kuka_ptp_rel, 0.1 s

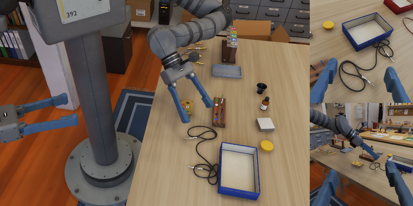R joints 8 35 10 111 -95 103 -100, 433 -206 222, 9 99 -14, 98 -7 16, 92. L joints 54 41 -73 130 56 -117 -59, 541 159 106, 74 8 -67, 11 -99 0, 92. Camera 976 -288 742, -59 39 -70, 54 84 1

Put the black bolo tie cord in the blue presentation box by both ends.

R: PTP_REL {A1 1.33, A2 -1.76, A3 -2.36, A4 0.34, A5 -3.93, A6 -2.32, A7 3.53}
R: GRIP(87.0)
L: PTP_REL {A1 -0.13, A2 0.09, A3 -0.05, A4 -0.13, A5 -0.25, A6 0.49, A7 -0.13}
L: GRIP(87.0)
